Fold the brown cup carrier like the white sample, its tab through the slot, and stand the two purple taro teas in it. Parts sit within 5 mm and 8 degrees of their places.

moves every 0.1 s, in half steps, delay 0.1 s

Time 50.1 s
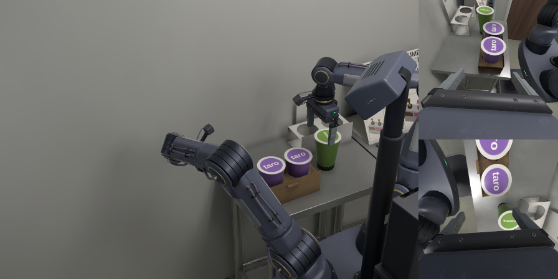C535 R572765619500600500459499591110e643705585 L500777599572562532541500409109e498711520

R502500498
hold
hold
hold
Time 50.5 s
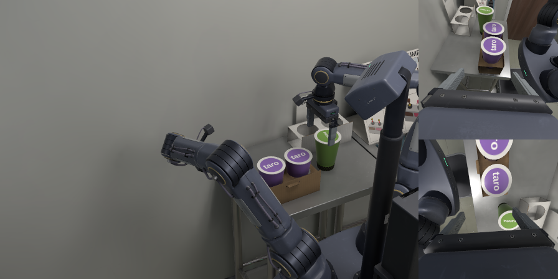C535 R572765619500600501459499591110e643705585 L501777599572562532541500409109e498711520

hold
hold
hold
hold
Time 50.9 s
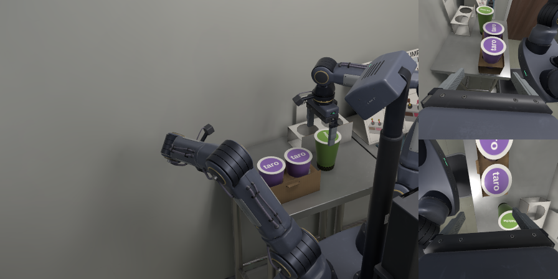C535 R572765619500600501459499591110e643705585 L501777599572562532541500409109e498711520

done
